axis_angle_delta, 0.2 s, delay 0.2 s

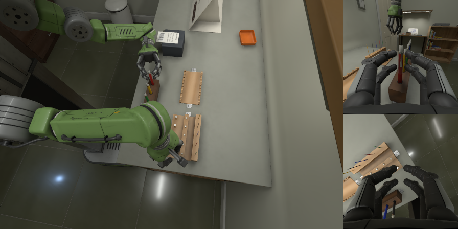R 520 -217 163, 11 -8 -99, -62 -79 0, 12, tips 18 -15 146, 18 14 147, -18 14 147, -18 -14 147. L 413 123 126, 17 -99 -1, -99 -17 0, 17, tips 18 17 147, 18 -16 147, -18 -17 147, -18 17 147. Base. Camera 561 -295 716, -7 37 -93, 100 6 -5

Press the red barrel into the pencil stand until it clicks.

right position: -0.1 0.0 0.0; rotation: 0.85 -0.53 0.04 0.1; gripper: 1.3; thumb: 0.0 0.0 0.0; index: 0.0 0.0 0.0; middle: 0.0 0.0 0.0; ring: 0.0 0.0 0.0
left position: 0.3 0.0 6.0; rotation: -0.66 -0.70 -0.27 0.1; gripper: 1.7; thumb: 0.0 0.0 0.0; index: 0.0 0.0 0.0; middle: 0.0 0.0 0.0; ring: 0.0 0.0 0.0
base: 0.0 0.0 0.0
